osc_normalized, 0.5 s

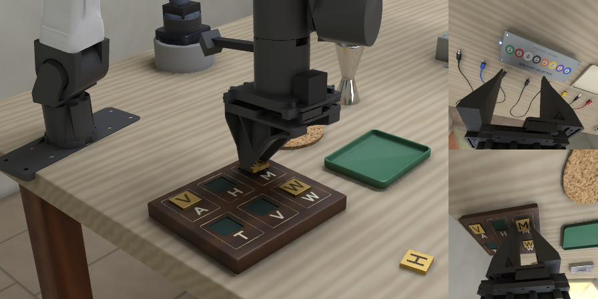R 325 -256 34, 5 -7 -100, 17 98 -6, 24. L 398 297 127, -1 -1 -100, -4 100 -1, 75. Camera 712 -787 390, -55 69 -47, 79 61 -3

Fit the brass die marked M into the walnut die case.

[-0.006, 0.006, -0.022, 0.031, 0.026, 0.001, 0.47, 0.000, 0.000, 0.000, 0.000, 0.000, 0.000, -1.00]
